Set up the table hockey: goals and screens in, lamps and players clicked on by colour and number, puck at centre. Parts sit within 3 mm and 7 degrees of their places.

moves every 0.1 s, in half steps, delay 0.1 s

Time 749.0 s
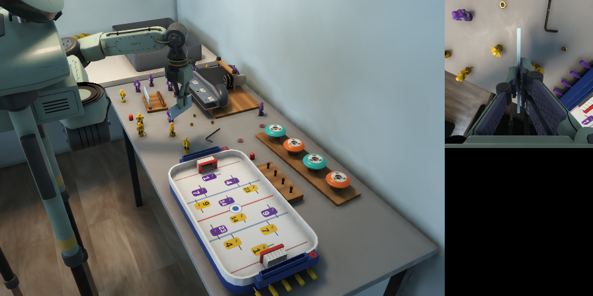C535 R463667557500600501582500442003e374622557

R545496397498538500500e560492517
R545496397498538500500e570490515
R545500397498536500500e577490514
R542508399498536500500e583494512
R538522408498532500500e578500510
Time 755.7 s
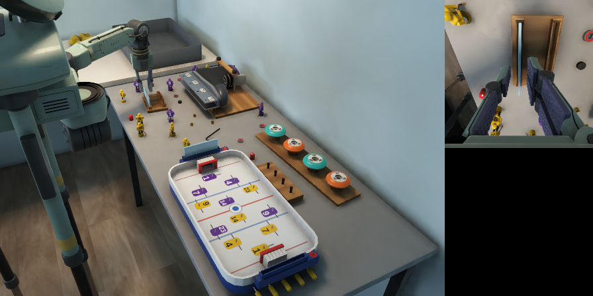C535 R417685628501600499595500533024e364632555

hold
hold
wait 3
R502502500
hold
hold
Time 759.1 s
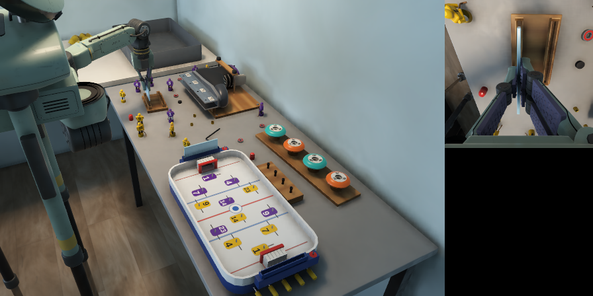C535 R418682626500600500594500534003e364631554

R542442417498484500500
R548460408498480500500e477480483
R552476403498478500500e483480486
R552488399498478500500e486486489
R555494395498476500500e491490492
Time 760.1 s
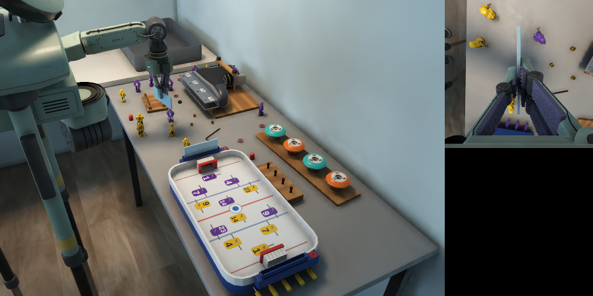C535 R445668574500600501575500566003e359619549

R555496395498476500500e528476510
R555498395498476500500e536476514
R555498397498478500500e542470513
R557496398498478498500e550464513
R557494396498478500500e560462515
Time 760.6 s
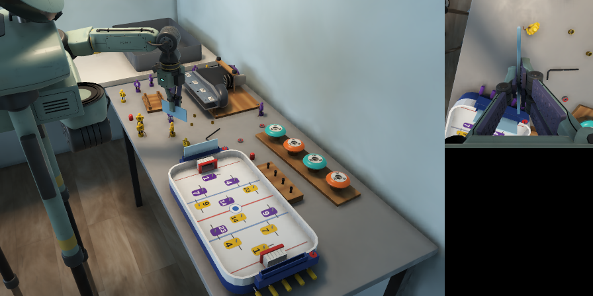C535 R457667550499600501562500579003e366613551

R555496397498478500500e569484523
R555496395498476500500e578498529
R554496399498476498500e587510531
R557496398498478498500e598506527
R554496399498478500500e605494516
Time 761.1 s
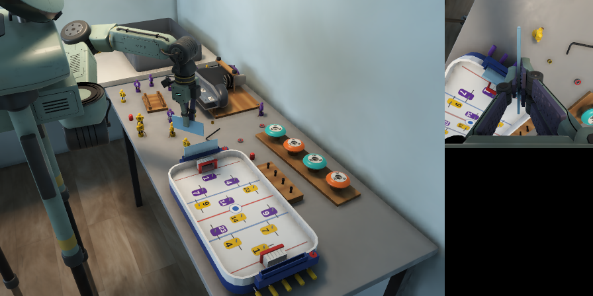C535 R472666521500600501543499591003e390608558

R555496397498478500500e614498510
R552496399498478500500e618498503
R552496399498478500500e623508498
R554494401498476500500e624502486
R554496399498476498500e625510478
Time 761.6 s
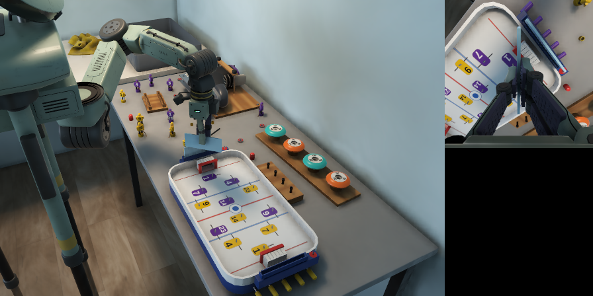C535 R485665497499600500526500597003e415607559

R552496399500478498500e622498465
R552496399500478500500e620502456
R555496397498478500500e616504447
R555496397498478498500e608498437
R552496401500478498500e600502434
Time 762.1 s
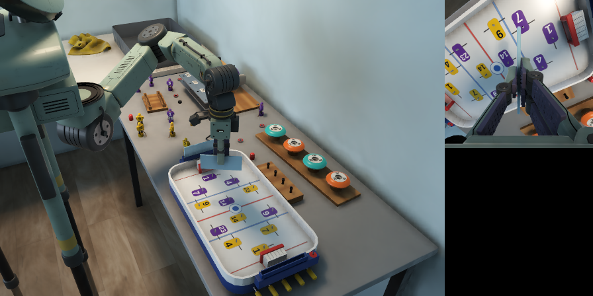C535 R498664471499600500506500600003e447608548

R552494399500476498500e599512427
R552496399498478500500e586506422
R552496399498478500500
R552496399498478498500
R555496397498476498500
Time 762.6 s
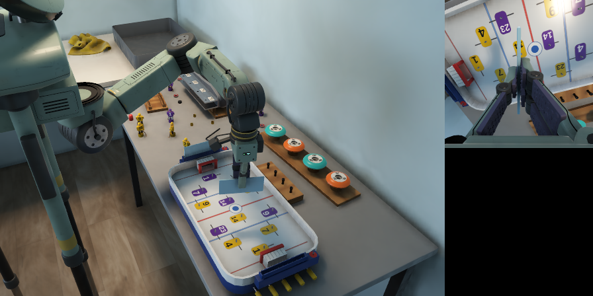C535 R512663444499600500485500599003e471608528

R554496399498478498500e563516405
R555496397500478498500e558522400
R554500399500478498500e549516396
R554508401498478498500e536506397
R553520403498480498500
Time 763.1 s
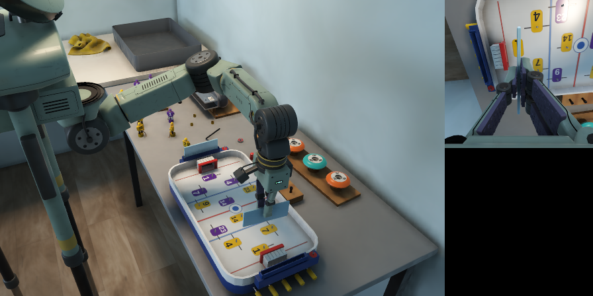C535 R525663417499600501466499594003e487610501

R546536418498486498500
R536554438498492498500
R522556464498496498500
R512548484e507520487
R505530497
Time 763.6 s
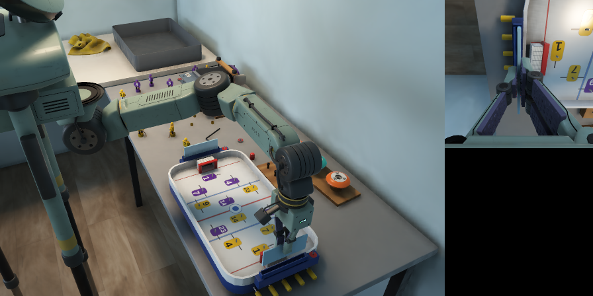C535 R534674400500600500457500590003e493617481

hold
hold
R502500502
hold
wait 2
R500504500
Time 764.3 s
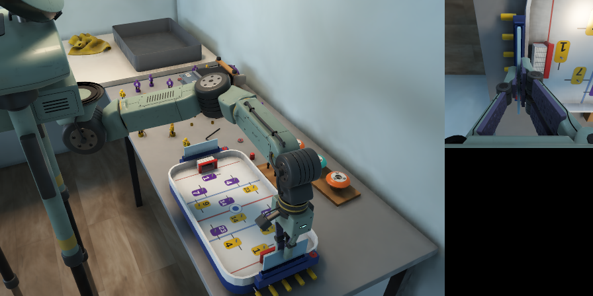C535 R534676400500600500457500590003e493618481

R500508502
R502512502
R502512500
R500512500
R500510500
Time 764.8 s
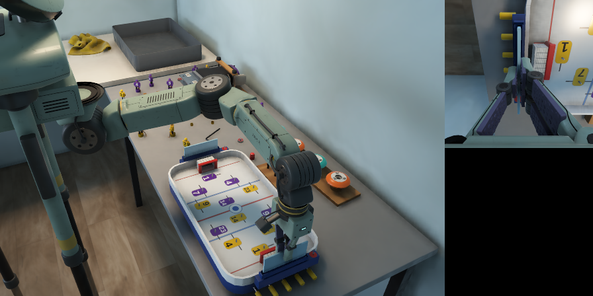C535 R535679401500600500457500590003e494619481

R500510500
R500512500
R500516500
R502516500
R502518502
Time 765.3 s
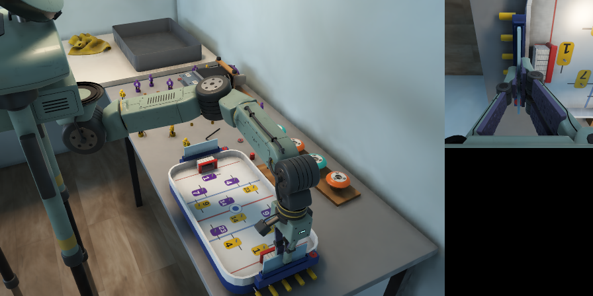C535 R534681401500600500457500590003e494620482

R502518502
R500518500
R500520500
hold
R502502500
R502500500
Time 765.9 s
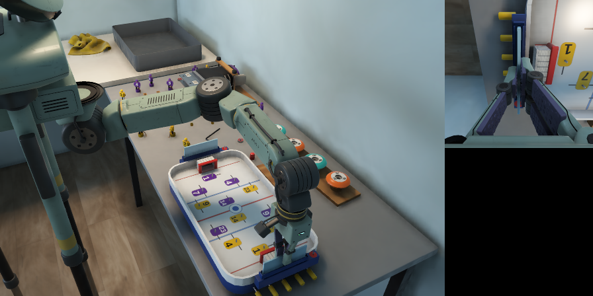C535 R534682401501600500457501590003e494622482

hold
hold
hold
hold
R500498500500500500511
hold
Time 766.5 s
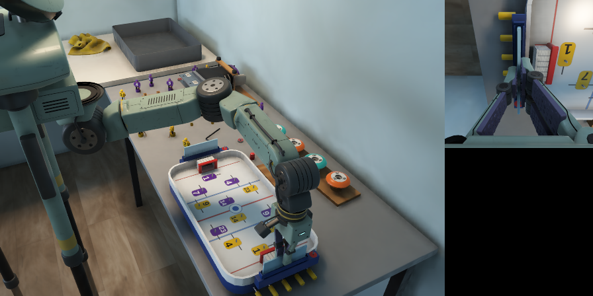C535 R534682401500600500457500590003e494622482

hold
hold
R500496500
R500480500
R500460502
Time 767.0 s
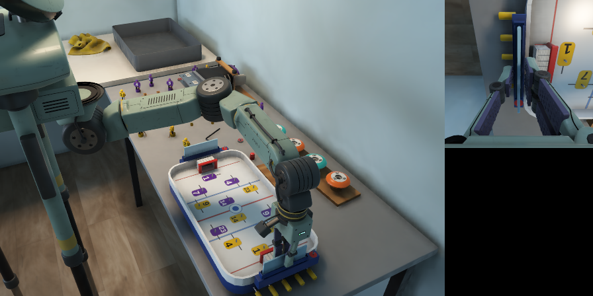C535 R535681401500600500457500590017e494621482

R500440510
R499430524500500500517e490464516
R497444554e486466546
R495466583e482476574
R494490603e478492591
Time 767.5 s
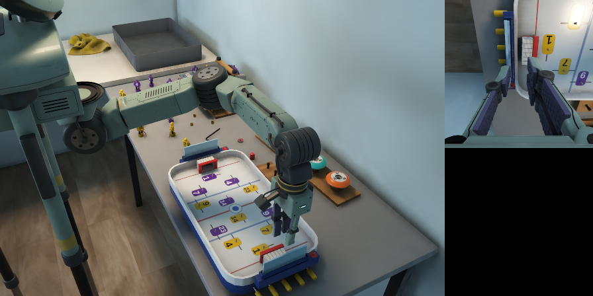C535 R534667408501600500457500590028e492614486

R493506607500498502500e476500595
R491514607e472506590
R491516609e466508591
R491516607502498502500e464508584
R493518611e458508583
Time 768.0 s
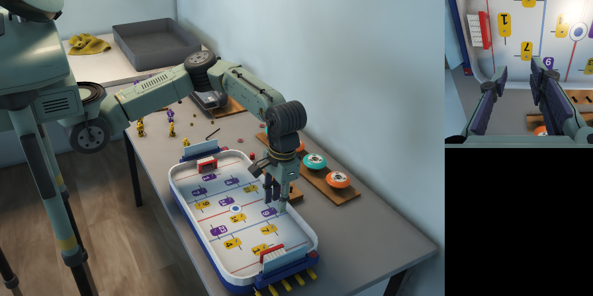C535 R532669436500600499456501590034e485614510

R493516609e455510578
R493516607500498500500e451510575
R493516607e448510571
R493518609e447512566
R493518609502498500500e446514562
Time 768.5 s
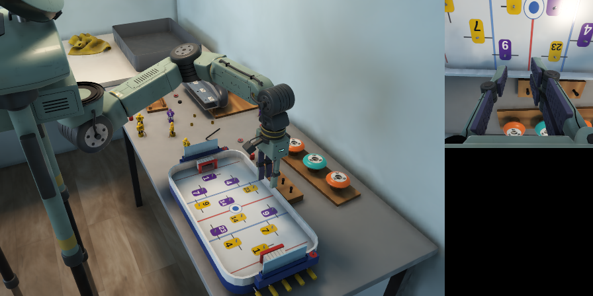C535 R530673464500600499455501589034e473617531

R491516609e445512556
R491516607e444512551
R493516607500498502500e445514547
R493516609e446514542
R493516611502498500500e445514539
